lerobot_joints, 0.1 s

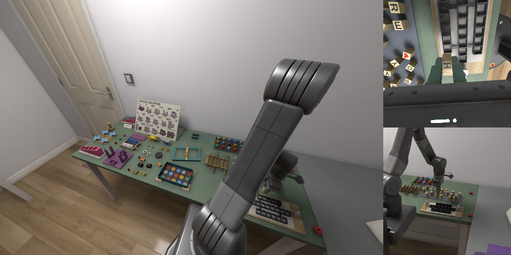R joints 26 35 112 0 33 -116, 355 -216 103, 0 0 -100, -100 0 0, 17. Torso joints 475. Base. Camera -88 29 751, 75 27 -60, 34 -94 0
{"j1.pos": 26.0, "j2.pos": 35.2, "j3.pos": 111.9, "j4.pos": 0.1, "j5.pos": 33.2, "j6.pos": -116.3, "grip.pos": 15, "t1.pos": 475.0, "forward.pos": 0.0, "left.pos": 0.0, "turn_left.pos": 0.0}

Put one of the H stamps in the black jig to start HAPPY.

{"j1.pos": 25.9, "j2.pos": 40.9, "j3.pos": 112.8, "j4.pos": 0.2, "j5.pos": 26.5, "j6.pos": -116.5, "grip.pos": 0, "t1.pos": 475.1, "forward.pos": -0.1, "left.pos": 0.1, "turn_left.pos": 0.0}
